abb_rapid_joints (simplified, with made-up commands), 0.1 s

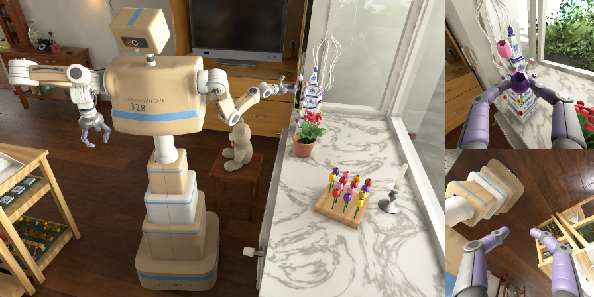R joints 120 30 -91 131 -84 37 -116, 244 -205 434, -15 -5 -99, 62 -78 -5, 36, tips 0 -27 146, 0 26 147. L joints -27 6 140 87 -19 -29 106, -443 708 384, -58 79 -20, 81 58 -8, 25, tips 0 22 145, 0 -20 146. Torso joints 576. Base. Camera 1269 385 1110, -82 -5 -56, -5 100 -2
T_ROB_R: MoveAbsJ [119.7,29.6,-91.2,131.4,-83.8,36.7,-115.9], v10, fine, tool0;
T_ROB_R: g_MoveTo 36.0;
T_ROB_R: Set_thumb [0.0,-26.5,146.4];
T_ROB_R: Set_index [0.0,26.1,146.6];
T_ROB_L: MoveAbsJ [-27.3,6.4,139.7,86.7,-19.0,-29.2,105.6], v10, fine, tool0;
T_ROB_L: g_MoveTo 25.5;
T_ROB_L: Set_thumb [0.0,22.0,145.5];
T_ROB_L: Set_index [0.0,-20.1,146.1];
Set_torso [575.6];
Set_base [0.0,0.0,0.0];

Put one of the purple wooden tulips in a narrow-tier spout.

T_ROB_R: MoveAbsJ [119.7,29.6,-91.2,131.5,-83.8,36.6,-115.8], v10, fine, tool0;
T_ROB_R: g_MoveTo 35.8;
T_ROB_R: Set_thumb [0.0,-27.0,146.3];
T_ROB_R: Set_index [0.0,26.0,146.7];
T_ROB_L: MoveAbsJ [-36.7,6.1,137.4,73.7,-20.0,-16.2,113.6], v600, fine, tool0;
T_ROB_L: g_MoveTo 10.5;
T_ROB_L: Set_thumb [0.0,11.8,142.4];
T_ROB_L: Set_index [0.0,-5.7,141.5];
Set_base [0.0,-0.1,0.0];
